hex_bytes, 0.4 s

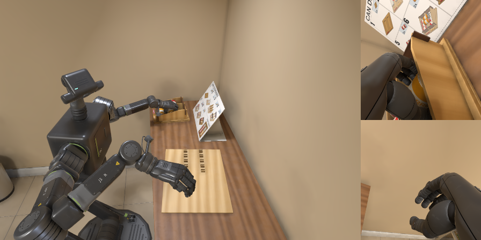R 21 646 547, 41 91 -9, 89 -42 -20, 24, tips 16 27 124, 21 67 125, 4 66 125, -13 67 121, -28 69 109. L -57 1001 1596, 16 86 49, -95 26 -15, 56, tips 15 -9 125, 21 -79 125, 4 -81 126, -13 -81 121, -28 -77 110. Base. Camera 1843, 1 56 83, 100 -1 0

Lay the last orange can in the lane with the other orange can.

800800800800800800BF28008008008008008008008008008008008008008008007DD7FC7BF8008008005D87FE7CC80180180E8018008008008008008008087D0801800800800
